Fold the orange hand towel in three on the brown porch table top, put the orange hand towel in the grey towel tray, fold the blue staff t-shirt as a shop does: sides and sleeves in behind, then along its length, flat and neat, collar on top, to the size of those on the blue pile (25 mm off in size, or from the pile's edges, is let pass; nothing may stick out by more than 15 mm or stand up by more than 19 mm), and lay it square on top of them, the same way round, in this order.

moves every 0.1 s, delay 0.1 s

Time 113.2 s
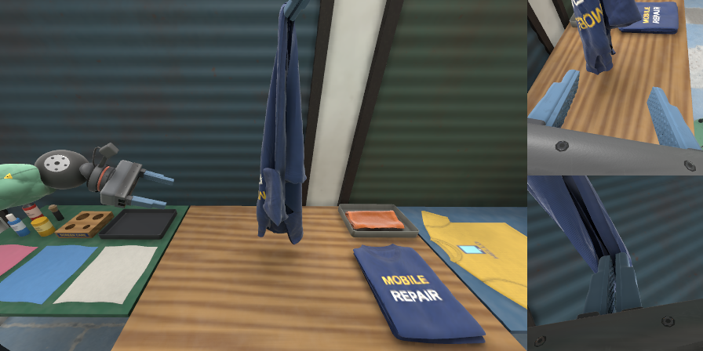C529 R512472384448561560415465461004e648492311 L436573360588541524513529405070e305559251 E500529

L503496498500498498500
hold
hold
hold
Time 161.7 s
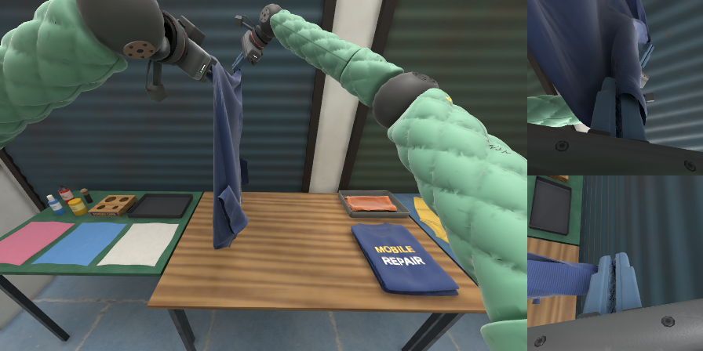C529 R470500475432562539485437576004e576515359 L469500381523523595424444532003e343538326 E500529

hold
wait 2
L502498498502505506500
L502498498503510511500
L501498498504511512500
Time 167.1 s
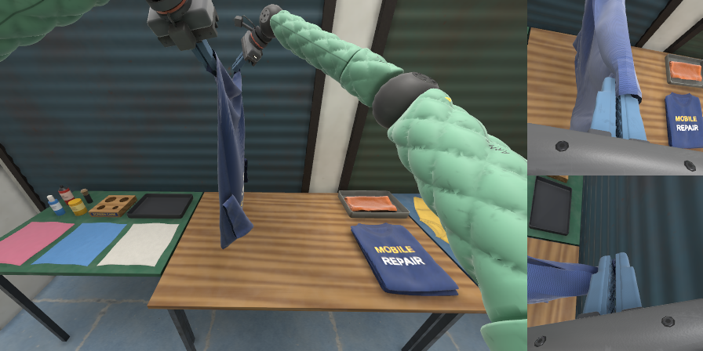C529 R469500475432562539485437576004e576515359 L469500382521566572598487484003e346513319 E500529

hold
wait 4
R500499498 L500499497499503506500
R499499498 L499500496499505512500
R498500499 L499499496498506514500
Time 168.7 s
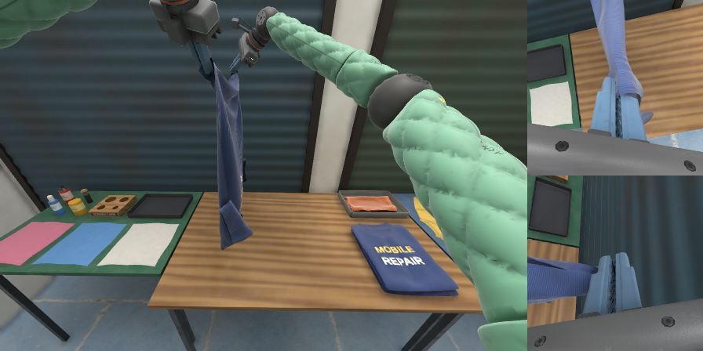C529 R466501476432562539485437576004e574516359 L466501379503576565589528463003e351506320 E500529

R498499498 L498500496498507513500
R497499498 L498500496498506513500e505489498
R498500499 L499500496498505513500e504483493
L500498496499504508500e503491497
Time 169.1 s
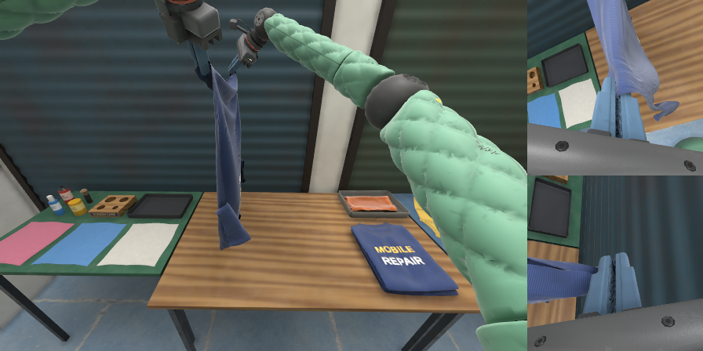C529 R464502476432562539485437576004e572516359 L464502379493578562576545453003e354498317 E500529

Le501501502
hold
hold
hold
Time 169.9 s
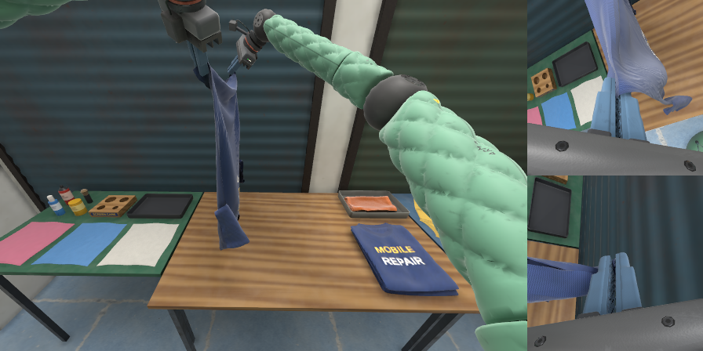C529 R464503476432562539485437576004e572516359 L464503378491578562573548451003e354498317 E500529

hold
hold
hold
hold
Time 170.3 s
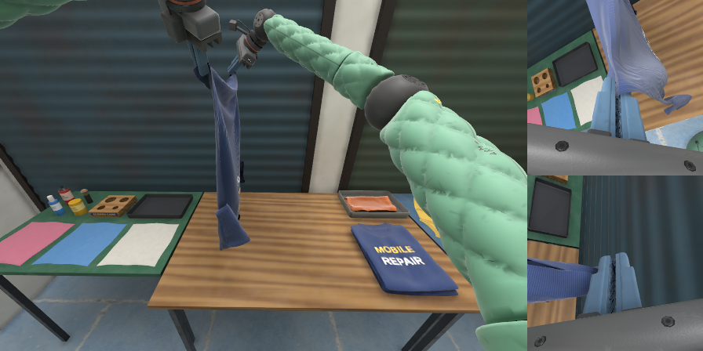C529 R464503476432562539485437576004e572516359 L464502378491578562573548451003e353498317 E500529

hold
hold
hold
hold
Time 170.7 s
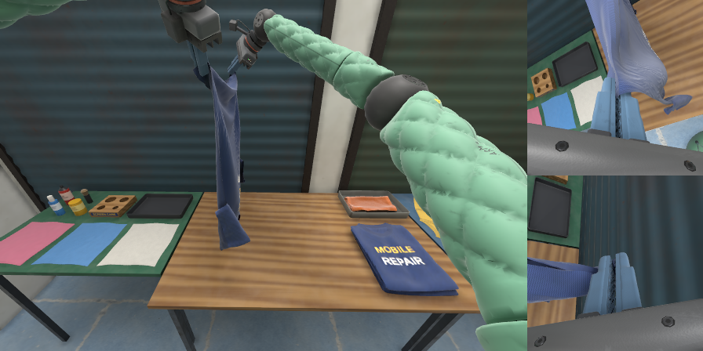C529 R465503476432562539485437576004e572516359 L464503378491578562573548451003e353498317 E500529

hold
hold
hold
hold
R497500499 L497501495
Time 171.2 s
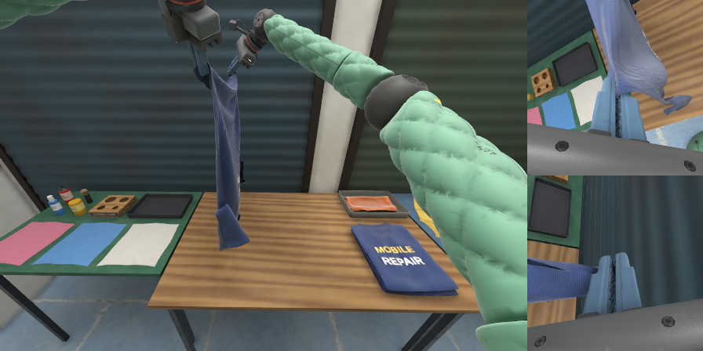C529 R464503476432562539485437576004e572516359 L464503378491578562573548451003e353498317 E500529

R492503500 L493503492
R489504500 L490504491
R491503500 L489503492
R496501499 L495501495
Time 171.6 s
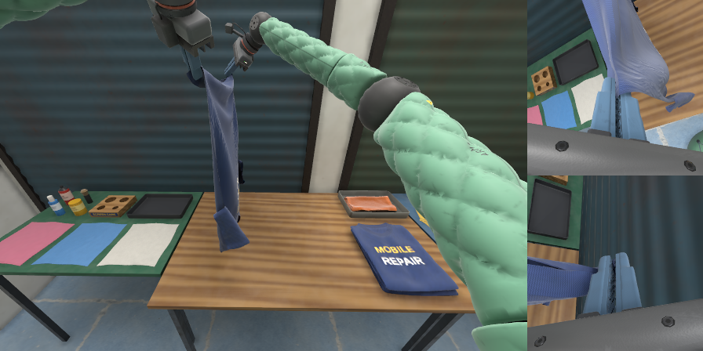C529 R460505477432562538485437576004e569517360 L460505376491578562573548451003e350500315 E500529

L501499497
R504497498
hold
hold
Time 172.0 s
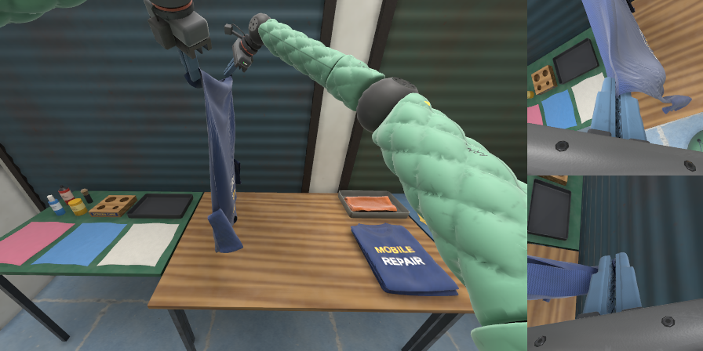C529 R460505477432562539485437576004e569518360 L459505375491578562573548451003e349500314 E500529

hold
hold
hold
hold
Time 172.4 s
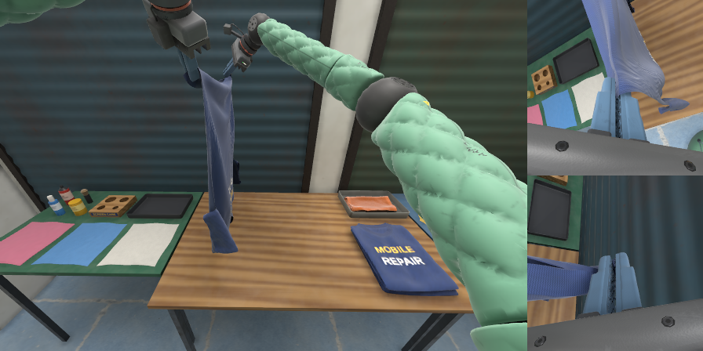C529 R459505477432562539485437576004e568518360 L459505375491578562573548451003e349501314 E500529

hold
hold
hold
hold
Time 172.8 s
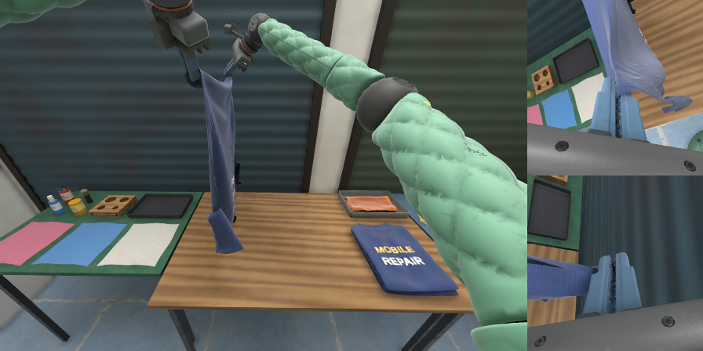C529 R460505477432562539485437576004e568518360 L459505375491578562573548451003e349500314 E500529

hold
hold
hold
hold
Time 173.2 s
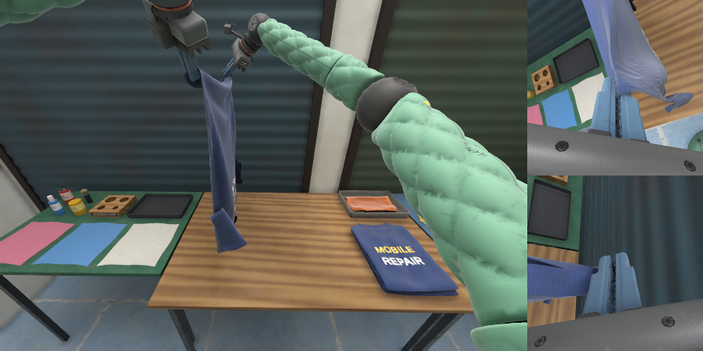C529 R460505477432562539485437576004e568518360 L459505375491578562573548451003e349501314 E500529

hold
hold
hold
hold
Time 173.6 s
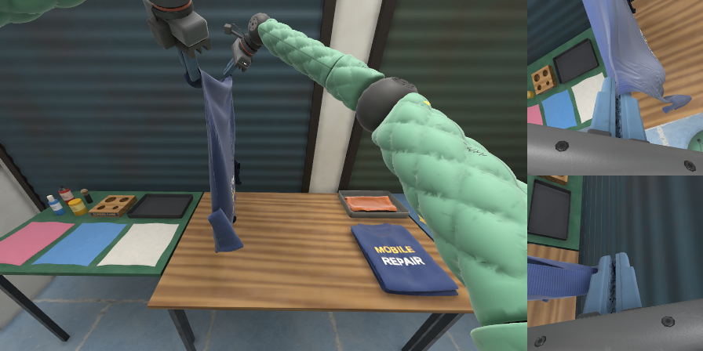C529 R460505477432562539485437576004e568518360 L459505375491578562573548451003e349501314 E500529

hold
hold
hold
hold
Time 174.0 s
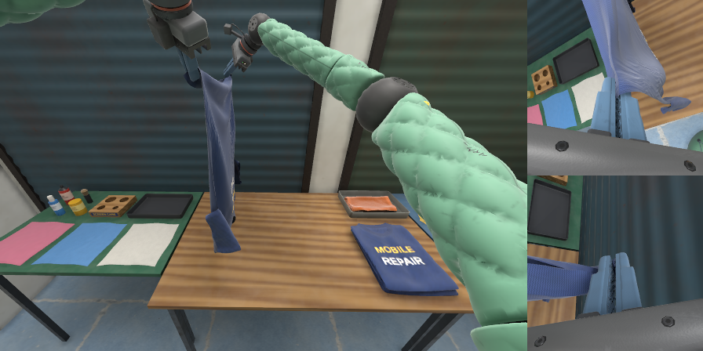C529 R460505477432562539485437576004e568518360 L459505375491578562573548451003e349501314 E500529

hold
hold
hold
hold
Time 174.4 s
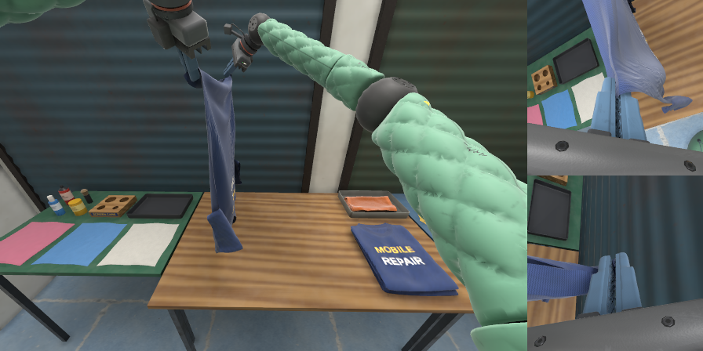C529 R460505477432562539485437576004e568518360 L459505375491578562573548451003e349501314 E500529

hold
hold
hold
hold
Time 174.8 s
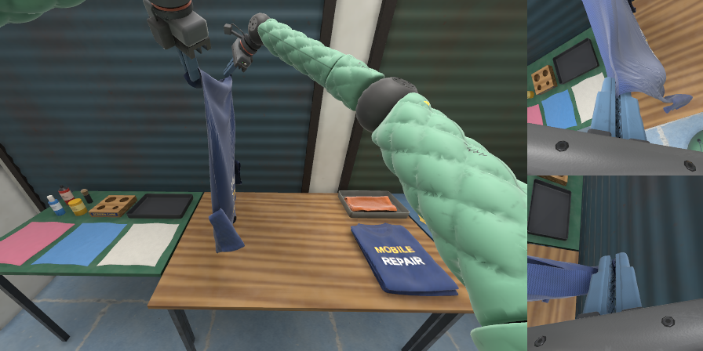C529 R460505477432562539485437576004e568518360 L459505375491578562573548451003e349501314 E500529

R491499498501500501500 L491499498
R479500498502501501500e468501502 L479500497
R473500498503502500500 L473500497
R473499498503502500500 L473500497e483514489
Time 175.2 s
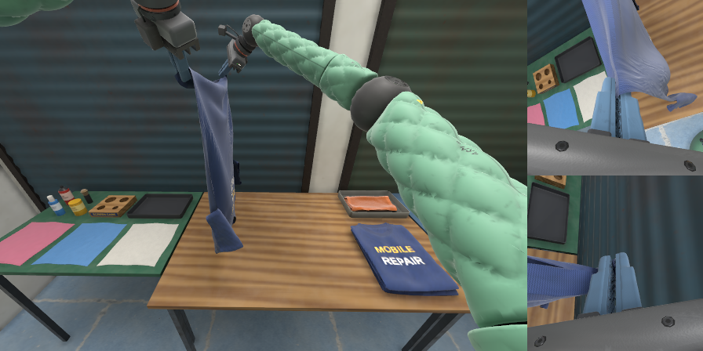C529 R453505477432561540486435575004e564517360 L452505375491578562573548451003e344503311 E500529

R476500498503501500500 L476500497e485512489
R478501498503501501500 L478500498e485514489
R480500499503501501500 L479500498
R478500499503501501500 L478500498
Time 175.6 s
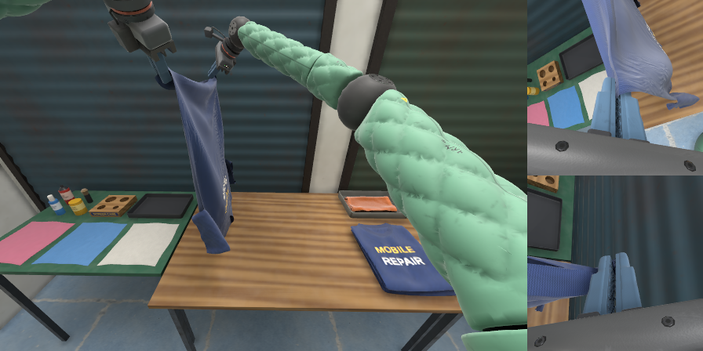C529 R441506478433559544487432572004e555516360 L440506375491578562573548451003e336509303 E500529

R476500498503502500500 L476500498
R475501498503502500500 L474500497
R475500497503501500500 L474500497
R476500497503501501500 L476501498
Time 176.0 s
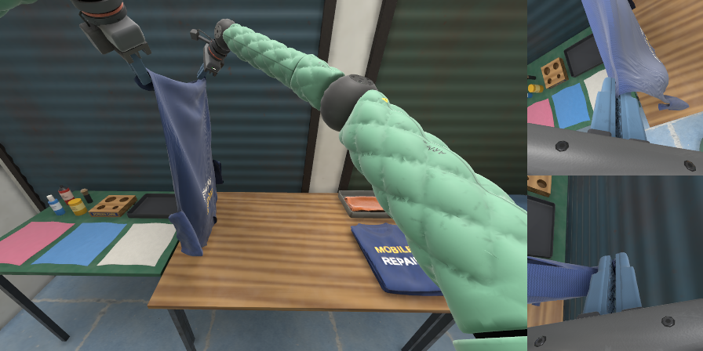C529 R431507478433558547488430570004e547516359 L430507375491578562573548451003e330514298 E500529

R477500498503501501500 L477501498e487513485
R478500498503501501500 L478500498
R478499497503502501500 L476499497
R479500497503502500500 L478500497
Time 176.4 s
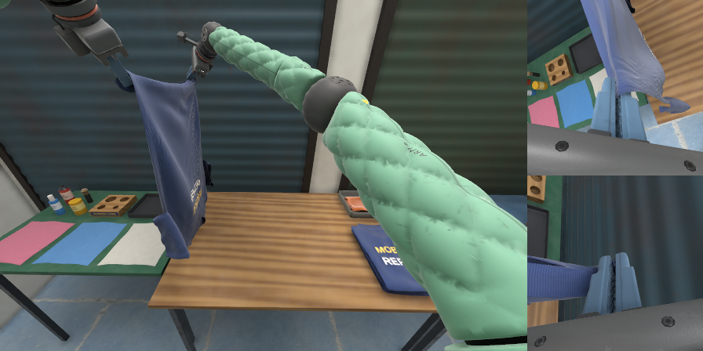C529 R418508478434555550490427567004e535517358 L417508375491578562573548451003e323520289 E500529

R487499496 L487499498
R497498497
R504497498501500501500
hold
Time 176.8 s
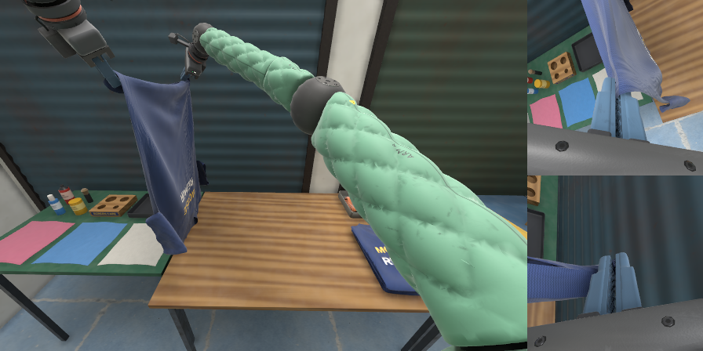C529 R414509478434555552490426566004e531517357 L414509375491578562573548451003e323522287 E500529

hold
hold
R509506496500500500500e493506501 L508507497
R518515497499500500500e508510506 L518515497499499500500
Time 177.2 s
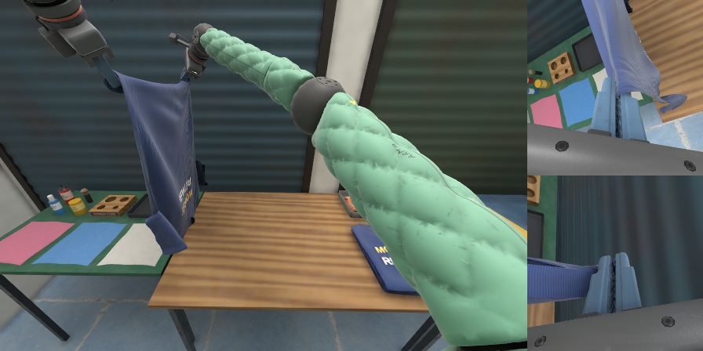C529 R414509478434555552490426566004e530517357 L414509375491578562573548451003e322522287 E500529

R526517499498499500500 L525518499499499501500
R526517499498499501500 L525517500
R524518498498499501500 L523518499499500501500
R521517497498499500500 L521518497
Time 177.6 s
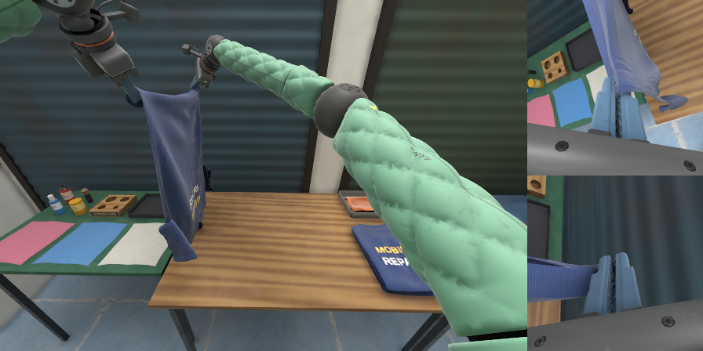C529 R425519478433556549490428568004e547522361 L425519375489579561572548451003e325521293 E500529

R520517497498499500500 L520517496e507501512
R520516497498499500500 L521517497499499500500e508499514
R523517497 L522517497
R524517498499499500500e510515505 L523518499499500501500
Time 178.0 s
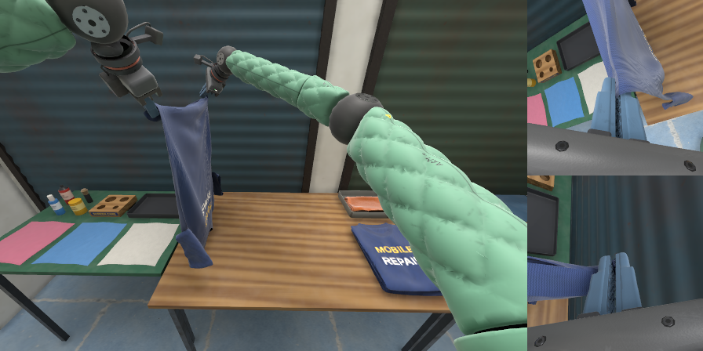C529 R433526478433558547488430570004e555525363 L432526374488579560573548451003e328520297 E500529

R524518499498499500500e508515504 L524519499
R522517499498499500500e505516504 L522517498499500501500
R521518498498499500500 L521517498
R521518497498499500500 L521518498
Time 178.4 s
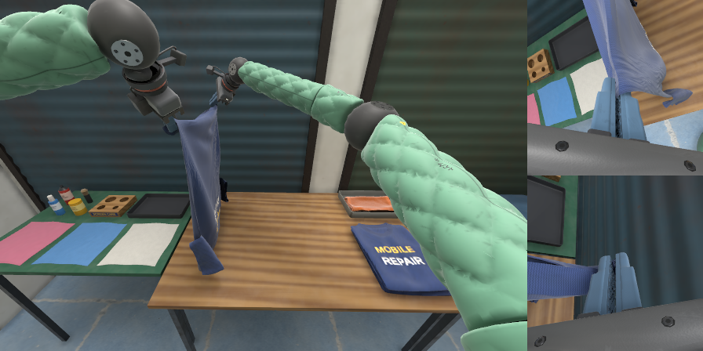C529 R442535478432559544487432572004e565530364 L441535374487580559572548451003e332519304 E500529

R522517498498500500500 L522518497499499501500
R522517498498500500500 L523518497
R523517498498499500500 L523517499
R522518498498499500500 L522517499499500500500
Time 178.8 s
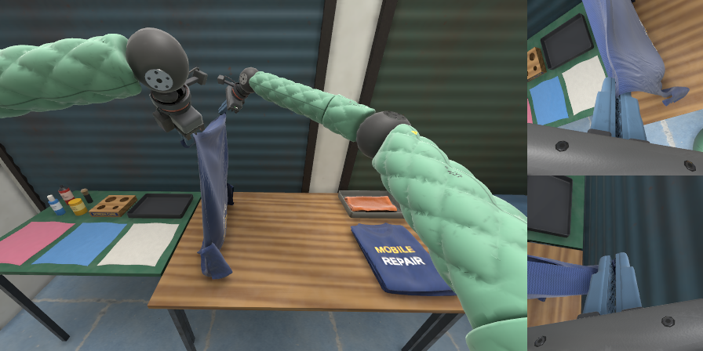C529 R451544477432561541487434574004e574536364 L451544374486580558573548451003e338519312 E500529

R522518499498499500500e505516502 L522518498
R521518498498499500500 L522518498499499501500
R522516498498499500500 L522518498e518502520
R522518498498499500500 L523518497
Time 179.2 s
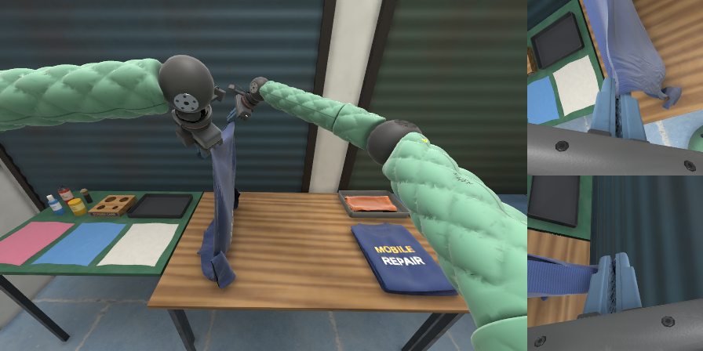C529 R460553477432562538485437576004e583540364 L460553374484581557573548451003e345519320 E500529

R523519498498499501500 L523518497
R522518498498499501500 L522518498500500501500
R523518499498499501500 L522519499
R522519498498499501500e505517501 L522520498
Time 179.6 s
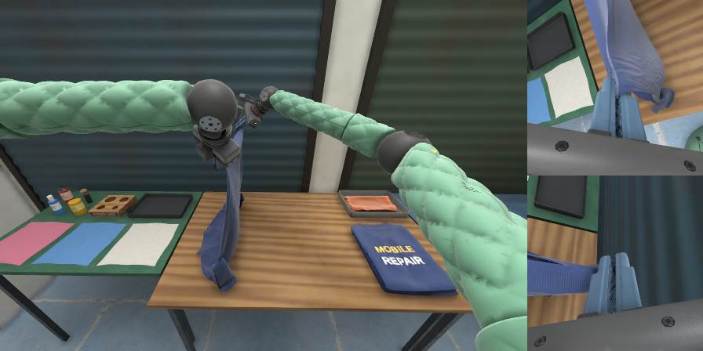C529 R471563477430563535484439578004e592549363 L470563374484581557572549451003e355520331 E500529

R522519498498499501500 L522519498
R522518498498499500500 L522518498500499501500
R523519498497499500500 L523519498
R522517498497499501500 L523518499
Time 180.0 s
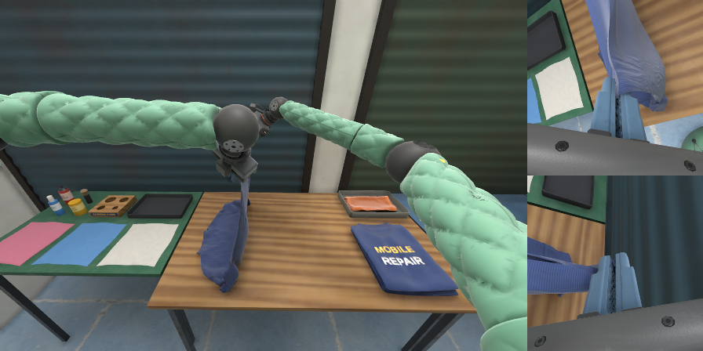C529 R480572477429563532483442580004e599555361 L479572374482581556573549452003e364522339 E500529

R521519498498499501500 L522519498
R522519499498499501500 L522519498501500501500
R522518499498499501500 L522518498
R523519498498499501500e502515500 L522519498
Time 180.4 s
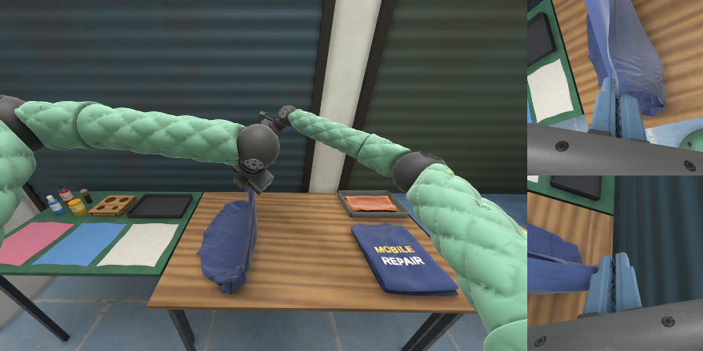C529 R488580477428563529483444581004e603560360 L487580374481580557572550452003e372524345 E500529

R522519498498499501500e500515500 L522519498500499500500e525509515
R521518498498499500500 L522519498e525510515
R521518499498499500500 L521519498500500501500
R519517499498499501500 L519517498
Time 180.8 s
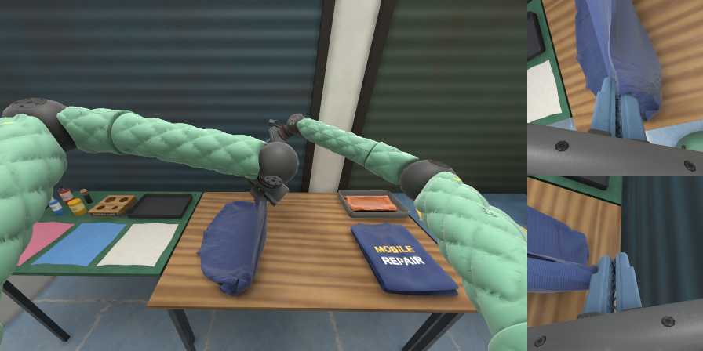C529 R499590477427564525482447583004e610566357 L498591374480580557572551453003e385528353 E500529

R511511498 L512510498
R503502498499500500500
hold
R498497498
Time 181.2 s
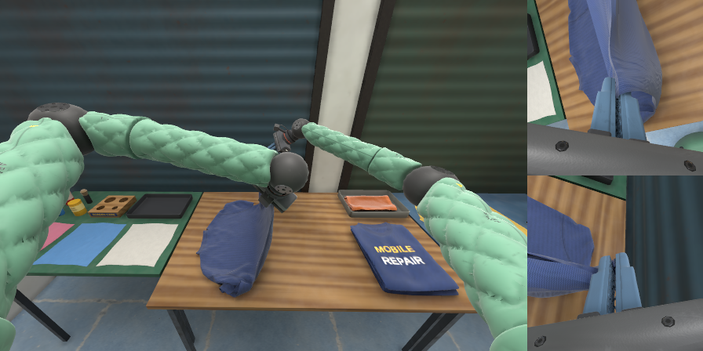C529 R501594476426563523482448584004e611569356 L501593373480580557572551453003e388529354 E500529

hold
hold
R499499500 L500499500
R498499500 L498499500
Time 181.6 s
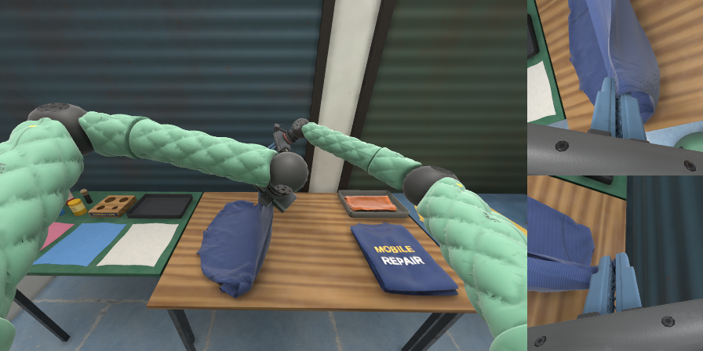C529 R502593477426564524482448584004e611569357 L501593373480580557572551453003e389530355 E500529

R498498500
hold
hold
hold
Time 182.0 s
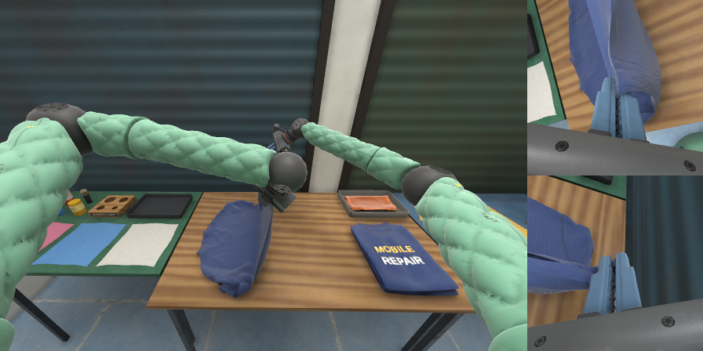C529 R501594477426564523482448584004e610569357 L500593374480580557572551453003e388530354 E500529

hold
E500509
E500528
E500547
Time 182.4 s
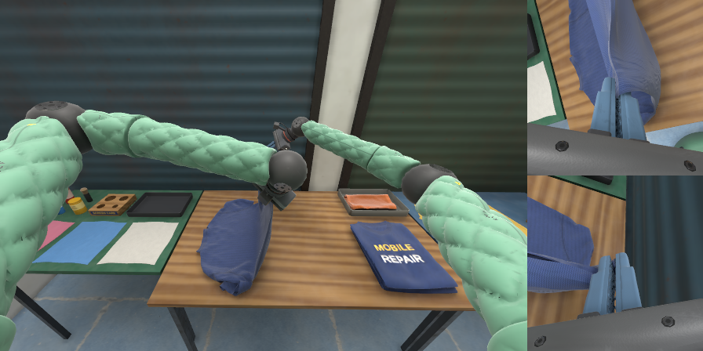C532 R501593477426564524482448584004e610568357 L500593374480580557572551453003e388529355 E500531

E500551
E500536
hold
hold
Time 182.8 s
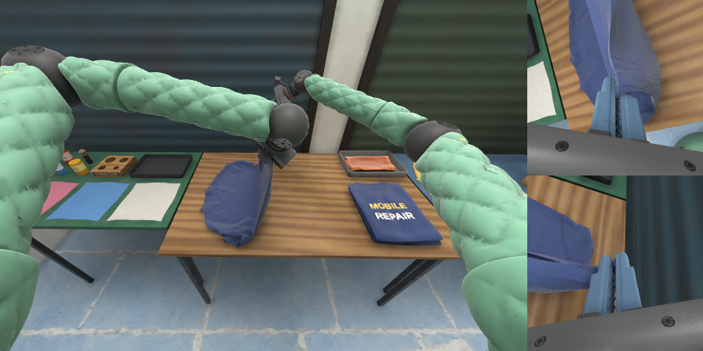C542 R501590478426564523482448584004e610565358 L500590375480580557572551453003e388526356 E500541

hold
hold
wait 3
R508507498 L508507497
R516515497 L517516496500499501500
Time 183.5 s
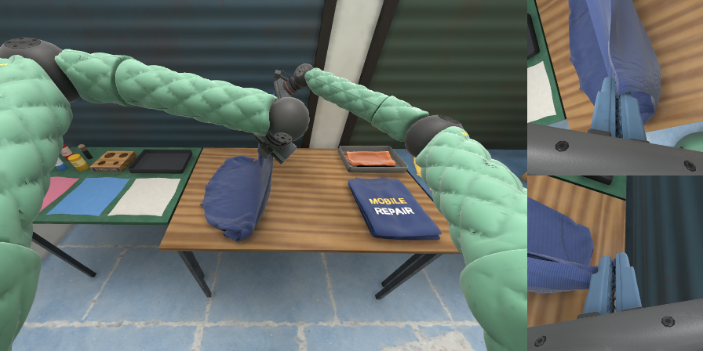C542 R503591478427564524482448584004e612566358 L502591375480580557572551453003e391527357 E500541

R521519497 L521519497
R521519497 L521519497
R520518497 L520519496
R519518497e500511499 L519518495500500500500
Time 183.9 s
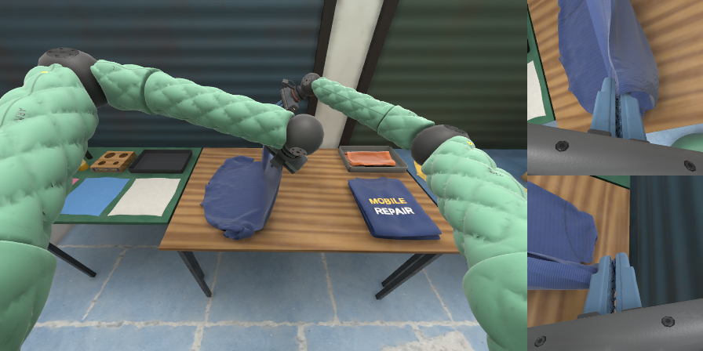C542 R512600478426563524482448584004e617572354 L511600374479580556572552454003e401532361 E500541

R518517497e499512499 L518518496
R519518497e498516499 L518518496
R519519497e498516499 L519519496500499501500
R519518497e498514499 L520519496
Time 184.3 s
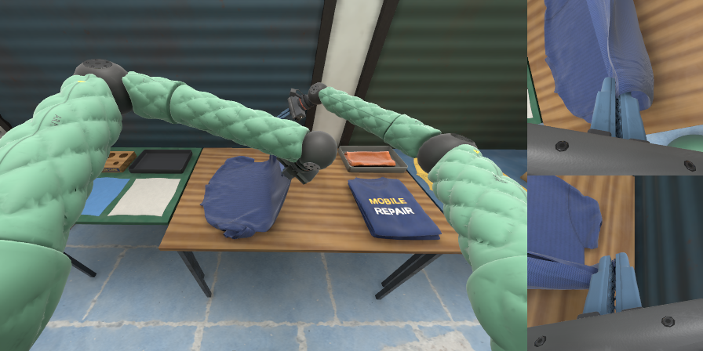C542 R519608477426564523482448584004e621575352 L518608373478580556572552454003e409536364 E500541

R519519497 L520519496
R520519497 L519518496
R518518497 L518518496
R518518497 L518518496
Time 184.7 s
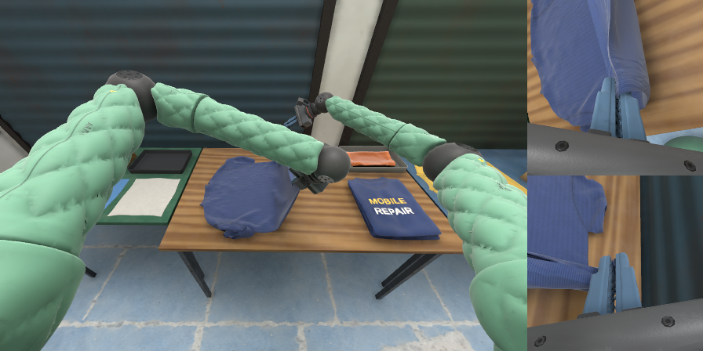C542 R528617476426563524482448584004e624580349 L527617372477580556572553455003e420542367 E500541

R519518497 L519519496500500501500
R520518498 L520519496
R519519497e496511500 L520518496501499500500
R518518497 L519518496
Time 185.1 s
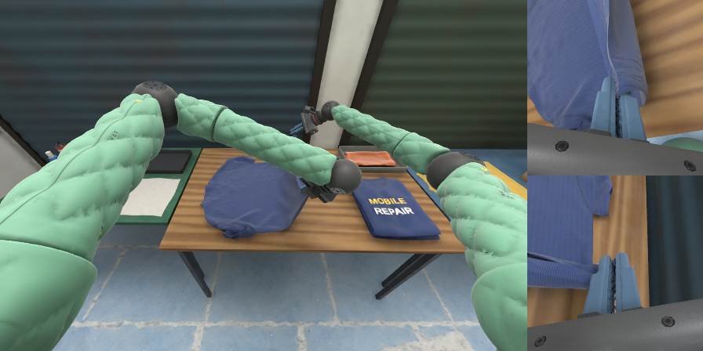C542 R538628475426563523482448584004e629585345 L537627371476579556572554456003e433549369 E500541

R519517497 L518518496500500501500
R519518497 L519518496
R519518498 L520518496
R519518498499499500500 L519519497500499500500
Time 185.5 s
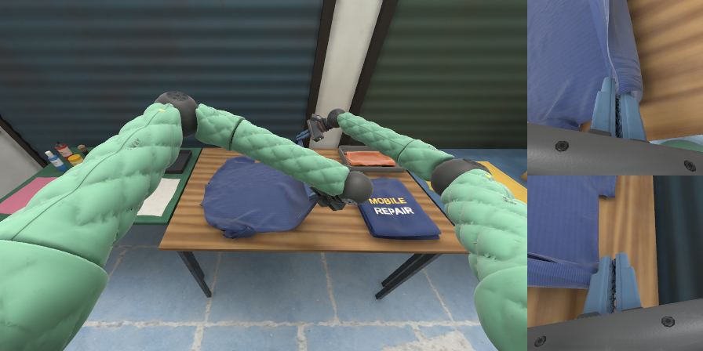C542 R546635475426563523482448584004e631588343 L545635370475579556571554456003e441554369 E500541

R519519497498499500500 L519519497
R519518498 L519519496500500501500
R519518498498500499500 L519519496500500501500
R519518497498499499500e487508506 L519518496500499500500
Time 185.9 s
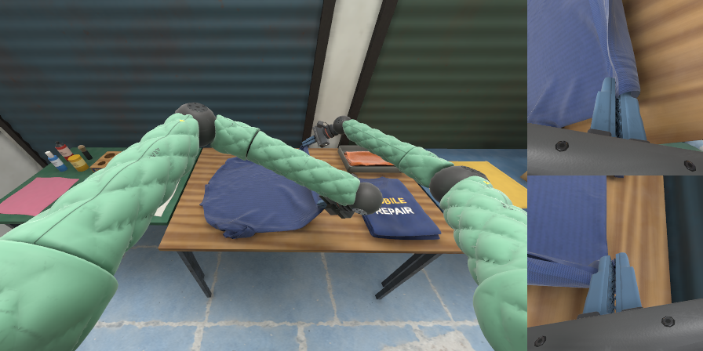C542 R556646474426564521481451585004e631594341 L555646369473579556571555456003e454562368 E500541

R519518497e487508507 L520519497500499500500
R519518498499500500500 L519518497
R519518497498500500500 L520518496500500501500
R519519497498499499500 L520519496500499501500
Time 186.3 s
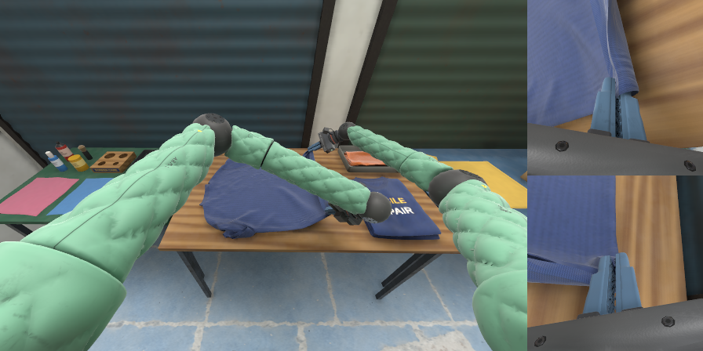C542 R565655473426565518480453586004e631597340 L564655368472579555571556457003e464569366 E500541

R520519498498499499500 L520519496
R519518498 L519519497501500500500
R517517497499500499500 L517518497502500501500
R516517497498500498500 L516517497502500501500
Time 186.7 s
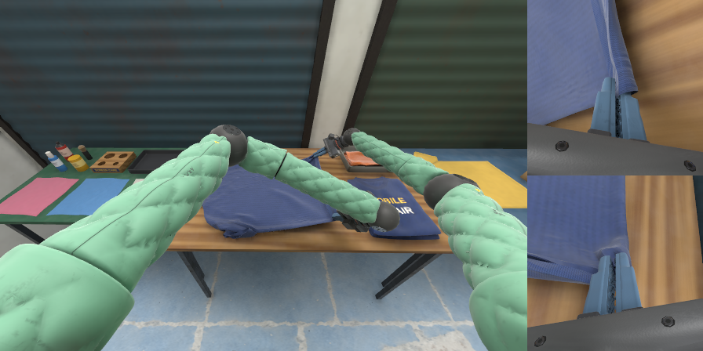C542 R573664473426566516479455587004e629600339 L573664367470577556571557459003e474575362 E500541

R515516498498500497500 L514516498503501500500
R514516498499499497500 L514516498503501500500
R514516498499499497500 L515516498503500500500
R513515497 L515516497503500500500
